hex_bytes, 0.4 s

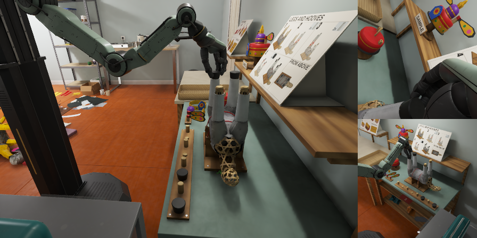R 154 193 865, 18 96 -21, 78 -2 62, 34, tips 19 29 149, 31 82 150, 8 81 150, -14 51 68. Base. Camera 544, -1 43 90, 100 3 0

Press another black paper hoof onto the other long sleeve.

79C7CC6568087FE81BAA78027D380680183480280182A806800800800800800800
